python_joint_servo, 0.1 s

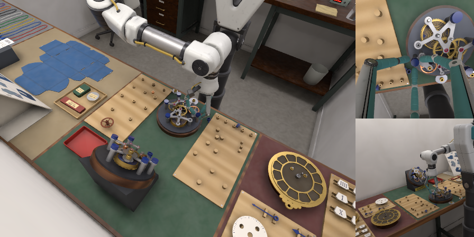R joints 69 21 -93 110 -112 87 45, 331 43 940, 0 0 -100, -70 -71 0, 26, tips 0 -19 199, 16 10 199, -17 9 200. Torso joints 505. Camera 827 175 1547, -56 -25 -79, -50 86 8
arm.servo_j([1.203, 0.367, -1.616, 1.926, -1.960, 1.527, 0.786])
arm.gripper.move(0.026)
arm.move_thumb(0.000, -0.019, 0.199)
arm.move_index(0.016, 0.010, 0.199)
arm.move_middle(-0.017, 0.009, 0.200)
torso.move(0.505)

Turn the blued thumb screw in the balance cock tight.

arm.servo_j([1.277, 0.359, -1.697, 1.922, -1.913, 1.454, 0.174])
